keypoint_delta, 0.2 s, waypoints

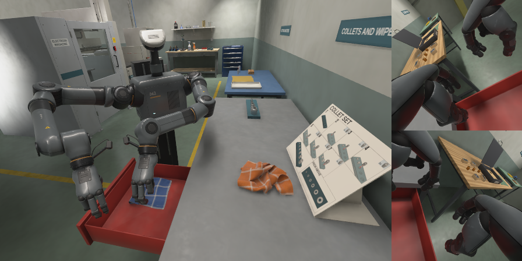R -333 481 403, 1 100 1, 45 1 -89, 46, tips 17 15 124, 26 77 125, 6 78 124, -13 41 66. L -200 481 446, 1 100 -1, 6 0 100, 46, tips 17 -16 124, 26 -78 125, 6 -78 124, -13 -40 67. Base. Camera 1430, -2 48 88, 100 5 0

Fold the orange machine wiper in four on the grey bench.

R505501498497500505501501497t500501500i500500500m500499500r500501499 L505501498500501501500501501t500500500i500499500m500500500r500500500 B500500536
